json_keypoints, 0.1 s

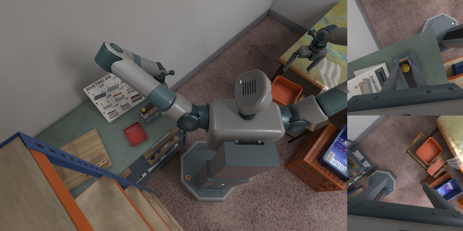R 452 -415 313, 0 0 -100, 0 -100 0, 128. L 382 407 128, 0 0 -100, -85 -52 0, 41. Base. Camera -296 279 1253, 42 4 -91, 3 -100 -3
{"right": {"points": [452.3, -414.7, 433.3, 452.1, -340.6, 313.4, 452.0, -488.6, 313.3]}, "left": {"points": [382.1, 406.9, 247.5, 356.2, 390.7, 127.5, 408.3, 422.4, 127.5]}, "base": [0.0, 0.0, 0.000]}

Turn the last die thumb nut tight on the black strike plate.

{"right": {"points": [452.1, -414.6, 433.5, 452.0, -340.6, 313.5, 451.9, -488.6, 313.5]}, "left": {"points": [382.0, 406.1, 246.7, 369.9, 377.9, 126.8, 394.4, 433.7, 126.7]}, "base": [0.0, 0.2, 0.000]}
